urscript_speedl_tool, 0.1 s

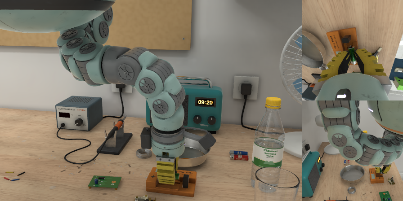R 40 341 622, 4 98 20, -22 21 -95, 10. Camera 393, 0 27 96, 100 0 0

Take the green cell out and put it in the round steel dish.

speedl(in_tool([0.001, -0.008, -0.034, 0.00, 0.00, 0.00]), a=5)
rq_move(227)
